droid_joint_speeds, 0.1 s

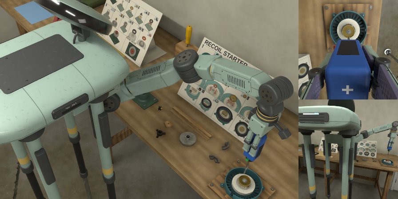R joints 41 119 86 53 68 110 -8, 418 -566 263, 0 1 -100, -100 2 0, 41. Torso joints 618. Base. Camera -290 -852 1163, 46 53 -71, 76 -65 0

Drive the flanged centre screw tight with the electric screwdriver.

[0.04, -0.06, 0.04, 0.02, 0.04, -0.06, -0.03, 0.77, 0.001, 0.000, 0.000, 0.00]
